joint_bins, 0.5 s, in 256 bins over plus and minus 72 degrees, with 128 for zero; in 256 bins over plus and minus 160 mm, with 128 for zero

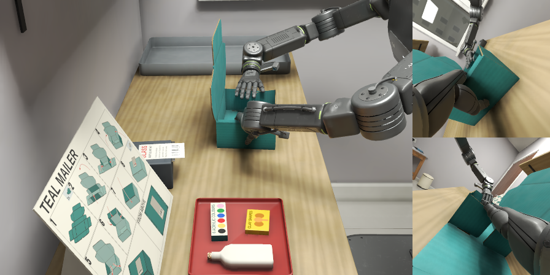R joints 47 46 -62 80 130 -56 -79, 509 -130 20, -3 48 -88, 16 87 47, 25, tips 45 88 62, 22 120 81, 3 130 85, -15 122 82, -34 102 72. L joints 67 48 -87 86 132 -41 -92, 536 118 31, 24 -31 -92, 7 95 -31, 12, tips 13 -31 103, 17 -54 104, 4 -56 105, -10 -56 102, -23 -59 91. Torso joints 681. Camera 570 1423 719, 5 -88 -46, -100 -5 -3

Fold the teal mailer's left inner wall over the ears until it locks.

128 128 128 128 128 128 128 81 130 128 129 128 128 128 128 128 128 128 128 128 128 128 128 138 125 116 130 116 132 141 0 128 134 132 128 126 128 129 128 128 128 128 128 128 128 128 128
